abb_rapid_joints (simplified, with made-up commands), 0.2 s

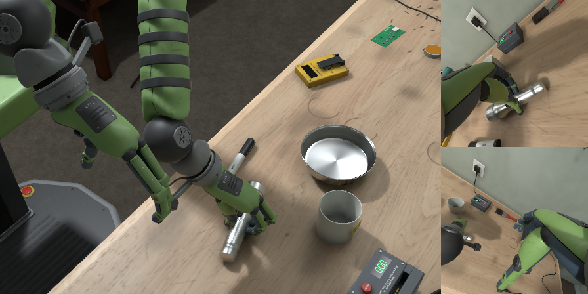R joints -33 25 -12 95 -42 38 45, 668 -81 296, 0 0 -100, 100 0 0, 118, tips 15 -28 141, 23 110 144, 6 110 144. L joints -4 55 18 92 -94 57 96, 716 120 22, -7 18 -98, -94 -35 0, 27, tips 14 -22 147, 23 -63 143, 6 -65 143. Torso joints 516. Camera 1082 -390 904, -42 53 -73, 79 61 -2
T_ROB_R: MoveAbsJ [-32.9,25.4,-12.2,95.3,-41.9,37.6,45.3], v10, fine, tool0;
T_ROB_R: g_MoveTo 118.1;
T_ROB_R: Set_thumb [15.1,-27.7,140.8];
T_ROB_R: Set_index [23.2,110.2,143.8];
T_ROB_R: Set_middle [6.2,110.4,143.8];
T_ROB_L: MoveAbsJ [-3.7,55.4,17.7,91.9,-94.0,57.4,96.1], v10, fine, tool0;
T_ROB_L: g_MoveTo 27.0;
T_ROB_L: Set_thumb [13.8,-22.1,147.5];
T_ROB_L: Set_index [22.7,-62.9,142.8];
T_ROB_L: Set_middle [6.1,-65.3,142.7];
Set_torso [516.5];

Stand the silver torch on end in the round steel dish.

T_ROB_R: MoveAbsJ [-32.9,25.4,-12.2,95.2,-41.9,37.7,45.2], v10, fine, tool0;
T_ROB_L: MoveAbsJ [-3.7,55.7,17.6,91.8,-94.1,57.3,96.0], v10, fine, tool0;
T_ROB_L: g_MoveTo 11.8;
T_ROB_L: Set_thumb [16.9,-50.0,145.3];
T_ROB_L: Set_index [20.8,-44.9,137.0];
T_ROB_L: Set_middle [5.9,-54.5,139.7];
